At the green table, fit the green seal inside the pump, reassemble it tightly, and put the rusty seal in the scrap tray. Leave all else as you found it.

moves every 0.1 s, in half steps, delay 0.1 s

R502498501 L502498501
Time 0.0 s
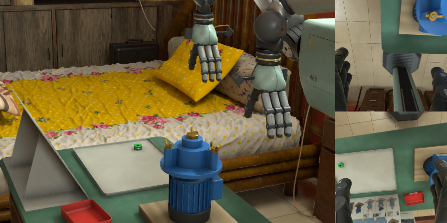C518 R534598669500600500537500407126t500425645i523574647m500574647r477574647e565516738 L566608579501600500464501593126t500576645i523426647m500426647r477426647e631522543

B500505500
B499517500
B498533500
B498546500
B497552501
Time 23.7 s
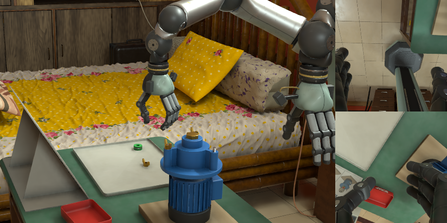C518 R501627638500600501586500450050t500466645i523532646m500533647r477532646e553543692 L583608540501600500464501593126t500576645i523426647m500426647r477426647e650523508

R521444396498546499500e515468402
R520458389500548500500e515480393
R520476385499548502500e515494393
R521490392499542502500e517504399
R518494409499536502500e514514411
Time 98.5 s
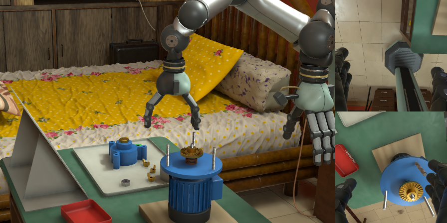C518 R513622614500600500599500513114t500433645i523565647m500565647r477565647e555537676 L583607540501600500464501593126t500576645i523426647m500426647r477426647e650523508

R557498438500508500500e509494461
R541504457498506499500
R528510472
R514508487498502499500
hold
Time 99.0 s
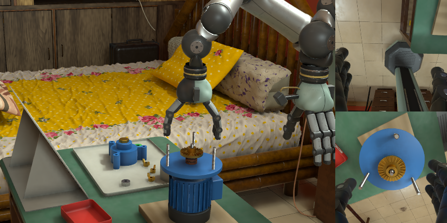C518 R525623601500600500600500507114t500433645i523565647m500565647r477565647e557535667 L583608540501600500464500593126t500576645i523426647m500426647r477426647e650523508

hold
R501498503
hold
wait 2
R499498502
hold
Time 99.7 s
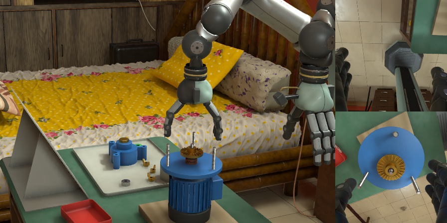C518 R525623600500600500600500506114t500433645i523565647m500565647r477565647e557535667 L583608540501600500464500593126t500576645i523426647m500426647r477426647e650523508

hold
hold
R503506502t500503500i500496500m500497500r500496500
R503514502t500506500i500493500m500493500r500493500
R503520502t500509500i500490500m500490500r500490500
R503526502t500510500i500489500m500489500r500489500
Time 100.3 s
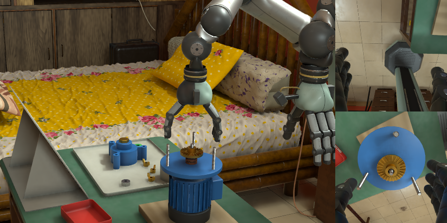C518 R525624600500600500600500506109t500436645i523562647m500562647r477562647e557536667 L584608540501600500464500593126t500576645i523426647m500426647r477426647e650523508

R501532503t500508500i500489500m500489500r500489500
R501534503t500507500i500489500m500489500r500489500
R503532502t500506500i500488500m500488500r500489500
R503526502t500507500i500488500m500488500r500488500
R502520504t500508500i500488500m500488500r500488500
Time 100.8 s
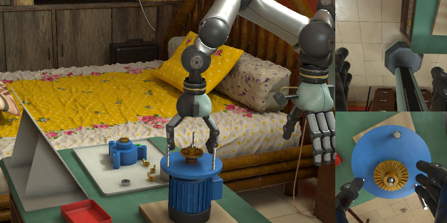C518 R525633600500600500600500506082t500446645i523545646m500546647r477546647e554540667 L583608540501600500464500593126t500576645i523426647m500426647r477426647e650523508

R501514503t500510500i500488500m500488500r500488500
Rt500510500i500490500m500490500r500489500
Rt500510500i500495500m500499500r500495500
Rt500510500i500496500m500501500r500496500
Rt500511500
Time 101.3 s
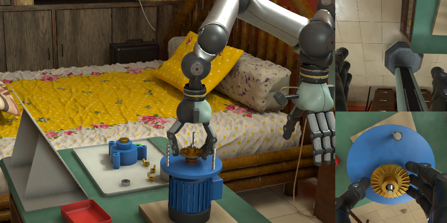C518 R525636600500600500600500506058t500458645i523530647m500534647r477530647e553542667 L584608540501600500464500593126t500576645i523426647m500426647r477426647e650523508

Rt500501500i500499500m500498500r500499500
R503500502t500504499i500497499m500494499r500497499
Rt500510497i500494498m500489498r500493498
R503496502t500515497i500493498m500489498r500492498
R502480501
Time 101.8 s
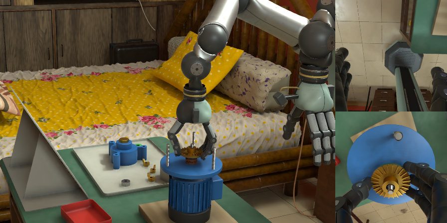C518 R525636600500600500600500506054t500463645i523526646m500534647r477527646e553542667 L583608540501600500464501593126t500576645i523426647m500426647r477426647e650523508

R502462501t500516497i500493499m500487498r500492499
R501450503
R502446504
R502446501e518472492
R502452501
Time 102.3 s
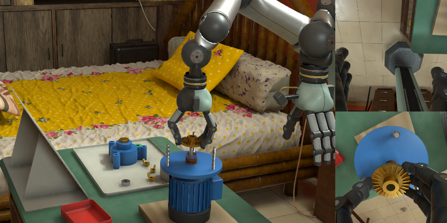C518 R525627600500600500600500506052t500464645i523525646m500534647r477526646e556538668 L583608540501600500464501593126t500576645i523426647m500426647r477426647e650523508

R502470501
R502488501
hold
hold
R489498519500498500500
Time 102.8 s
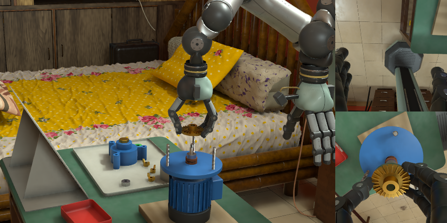C518 R525620600500600500600500506052t500464645i523525646m500534647r477526646e558534667 L583608540501600500464500593126t500576645i523426647m500426647r477426647e650523508

R473498540500494500500
R452498563500492500500
R439500578500490500500
R431512587500490500500
R430526589500488500500
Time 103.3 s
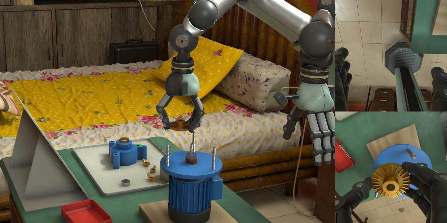C518 R515621612500600500599500512052t500464645i523525646m500534647r477526646e557534673 L583608540501600500464500593126t500576645i523426647m500426647r477426647e650523508

R435548585502488501500e485526526
R441568574502488501500e477544524
R449582565499488502500e469562521
R451590564500488500500e469574521
R454592564502488501500e470578515
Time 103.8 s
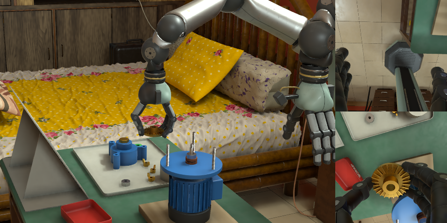C518 R497636633501600500597499523052t500464645i523525646m500534647r477526646e552544682 L583608540501600500464500593126t500576645i523426647m500426647r477426647e650523508

R453590561501488503500e473578510
R454590559499488502500e477578503
R454588559500488500500e481584496
R458590557502488501500e484588484
R462590550502490501500e488588472
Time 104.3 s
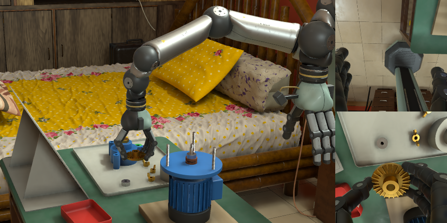C518 R483662649501600500594499534052t500464645i523525646m500534647r477526646e545565685 L583607540501600500464501593126t500576645i523426647m500426647r477426647e650523508

R473576535499492502500e494574474
R485562522e494564474
R495544509501498503500e501550475
R503534502
R503514499
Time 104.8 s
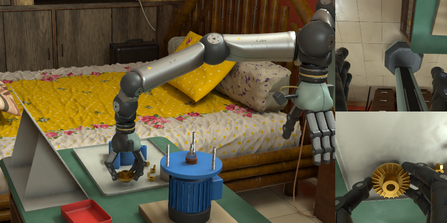C518 R476682658501600500592499540052t500464645i523525646m500534647r477526646e543584680 L583607540501600500464501593126t500576645i523426647m500426647r477426647e650523508

hold
hold
R504498500
hold
hold
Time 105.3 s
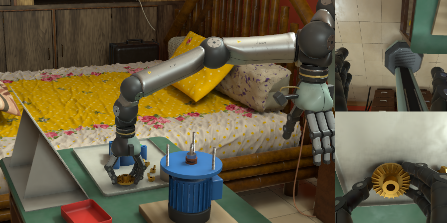C518 R476685658500600500592500540052t500464645i523525646m500534647r477526646e544586679 L583608540501600500464501593126t500576645i523426647m500426647r477426647e650523508

Rt500508499i500497499m500493499r500496499
Rt500500499i500499500m500499500r500499500
Rt500499500i500501500m500501500r500501500
hold
Rt500500501i500502500m500501500r500501500
Rt500499500m500501500r500502500
Rt500496500i500506500m500505500r500506500
Rt500491500i500513500m500508500r500514500
Rt500490500i500517500m500511500r500516500
Rt500490500i500515501m500510500r500515500
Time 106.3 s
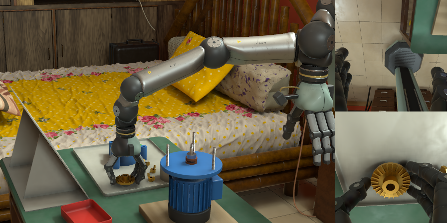C518 R476685658500600500592500540066t500457645i523534646m500540647r477536647e543586679 L583608540501600500464501593126t500576645i523426647m500426647r477426647e650523508

Rt500494500i500510500m500506500r500509500
Rt500498500i500505500m500502500
hold
Rt500501500
R504488500
R505468499
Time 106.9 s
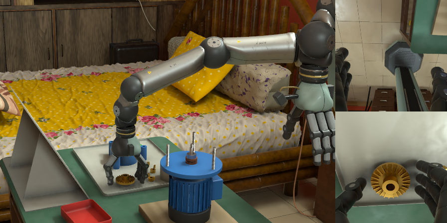C518 R476685658500600500592500540080t500450645i523547647m500548647r477547647e544586679 L583608540501600500464501593126t500576645i523426647m500426647r477426647e650523508

R511440493500502500500
R518416485500504500500
R529402470500506500500
R541404457500508500500
R548404445498510499500e509432508
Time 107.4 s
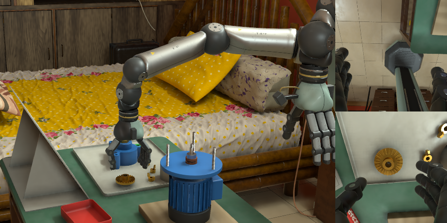C518 R479668654500600500593500537079t500451645i523547647m500548647r477547647e544574685 L583607540501600500464501593126t500576645i523426647m500426647r477426647e650523508

R553406440498512499500e511424493
R554408439500514500500e513428482
R556408435500514500500e517428475
R555410437499512497500e521428468
R555410437499512497500e524432466
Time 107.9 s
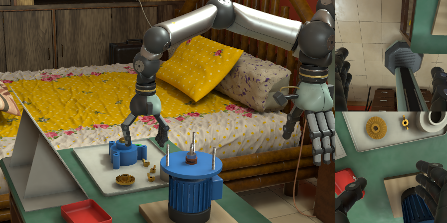C518 R493642638499600500596501527079t500451645i523547647m500548647r477547647e548554686 L583608540501600500464501593126t500576645i523426647m500426647r477426647e650523508

R558418432500512500500e525438461
R563432428500512500500e528442456
R569448420498512499500e524456454
R575468414498512499500e519470451
R572486419500512500500e516478449
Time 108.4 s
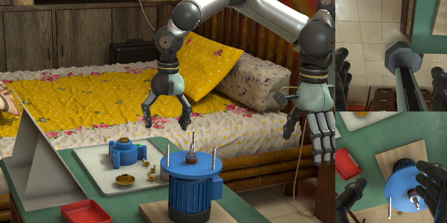C518 R509623619500600500599500515079t500451645i523547647m500548647r477547647e555537678 L583608540501600500464501593126t500576645i523426647m500426647r477426647e650523508

R562494429500510500500e511488453
R546502448498508499500
R533508463
R520510481498502499500
R508504493
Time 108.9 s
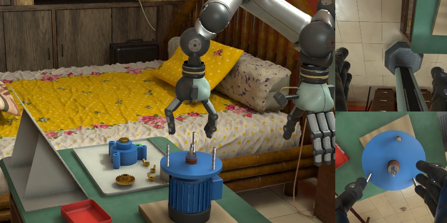C518 R524622601500600500600500507079t500451645i523547647m500548647r477547647e558534668 L584608540501600500464500593126t500576645i523426647m500426647r477426647e650523508

hold
R501498503500500500500
hold
R501502503t500503500i500496500m500497500r500497500
R501510503t500507500i500493500m500494500r500493500
R501518503t500510500i500490500m500491500r500490500
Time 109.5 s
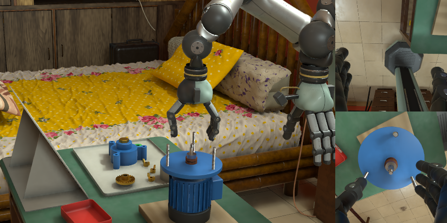C518 R525623600500600500600500507079t500451645i523547647m500547647r477547647e557535667 L584608540501600500464500593126t500576645i523426647m500426647r477426647e650523508

R501524503t500510500i500489500m500489500r500489500
R501530503t500509500i500488500m500488500r500488500
R501536503t500509500i500488500m500488500r500488500
R502538501t500511500i500488500m500488500r500488500
R502532501t500512500i500488500m500488500r500488500
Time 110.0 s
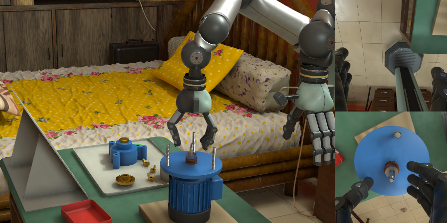C518 R525630600500600500600500507052t500463645i523531647m500532647r477531647e555539667 L583608540501600500464500593126t500576645i523426647m500426647r477426647e650523508

R501524503t500512500i500489500m500488500r500489500
R502518504t500512500i500495500m500494500r500494500
R503510502t500506500i500496500m500495500r500495500
R502504501t500506500m500499500
Rt500503499i500497499m500496499r500497499
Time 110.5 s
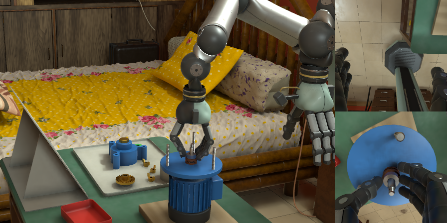C518 R525637600500600500600500507024t500478645i523518647m500519647r477518647e553543667 L583608540501600500464501593126t500576645i523426647m500426647r477426647e650523508

Rt500507497i500496498m500494498r500496498
Rt500511496i500494498m500491497r500494498
hold
R503488502t500510496i500496499m500490497r500496499
R503470502t500509497i500497500m500488497
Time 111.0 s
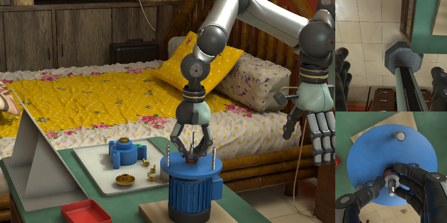C518 R525637600500600500600500506019t500482644i523512645m500519647r477512645e553543667 L583608540501600500464500593126t500576645i523426647m500426647r477426647e650523508

R503454502t500508497m500489497
R503444502t500507498i500500501m500491497e517470494
R502444501t500504499i500501501r500501501
R501444503t500502500i500502501m500492498r500502501
R501460503t500501500i500503501m500493498r500503501
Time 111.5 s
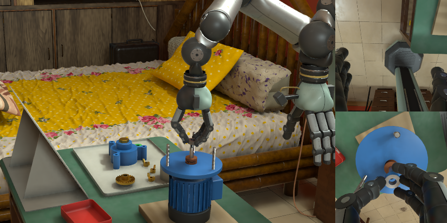C518 R525626600500600500600500507020t500483644i523511645m500520648r477510645e557536667 L584608540501600500464501593126t500576645i523426647m500426647r477426647e650523508

R501480503t500501500
Rt500500499m500494499r500502501
Ri500502501r500502501
Rm500495499
R495498509t500502500i500501500
